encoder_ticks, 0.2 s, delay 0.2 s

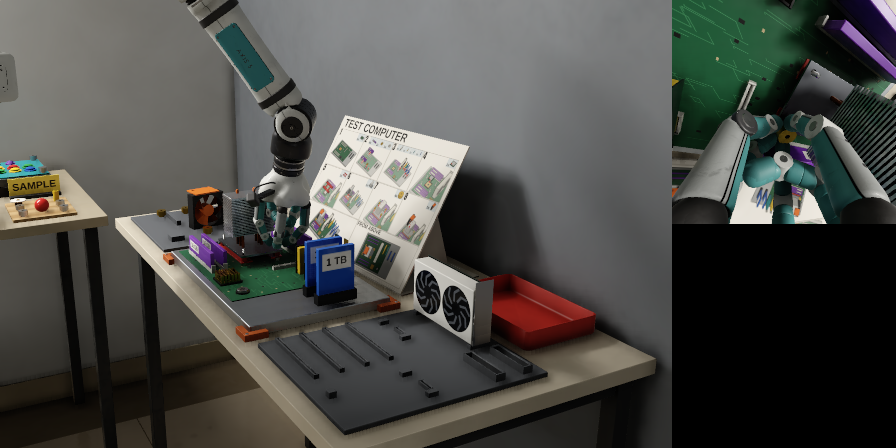R joints 28 71 74 19 44 -98, 596 -222 71, -1 26 -96, 57 79 21, 21, tips 0 -16 147, 14 -6 149, -13 -17 93, -12 14 150, -16 -5 146. Torso joints 862. Base. Camera -214 -1485 555, 58 76 -29, 80 -60 0
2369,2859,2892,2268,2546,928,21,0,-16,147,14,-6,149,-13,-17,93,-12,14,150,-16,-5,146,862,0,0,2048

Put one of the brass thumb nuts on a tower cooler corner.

2369,2861,2893,2269,2543,926,25,0,-17,146,19,-8,149,-13,-17,94,-16,18,150,-15,-5,146,862,0,0,2048
